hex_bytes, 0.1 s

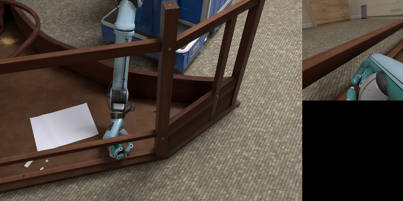R -84 1238 854, 47 77 -44, -68 -1 -73, 4, tips 21 40 128, 21 72 130, 8 51 86, -12 49 74, -26 47 68. Camera 1287, 2 72 69, 100 -2 0

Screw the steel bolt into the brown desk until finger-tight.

7FB7F98008408007B8F888008008008008008008008008008007FE80E8097FE80D
